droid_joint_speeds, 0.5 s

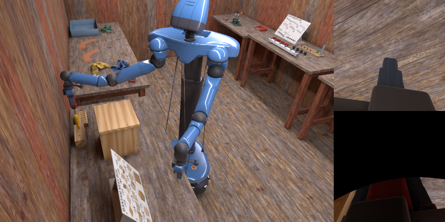R joints 56 64 44 0 -108 -8, 446 -760 228, 0 0 -100, -74 -67 0, 46. L joints -1 53 49 0 -102 -85, 711 202 135, 0 0 -100, -100 -6 0, 0. Torso joints 612. Base. Camera 1607 475 1300, -75 -30 -60, -38 92 2

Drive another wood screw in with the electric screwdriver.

[0.00, -0.03, -0.03, 0.00, 0.06, 0.02, 0.61, 0.00, 0.00, 0.00, 0.00, 0.00, 0.00, 1.00, 0.000, 0.000, 0.000, 0.000]
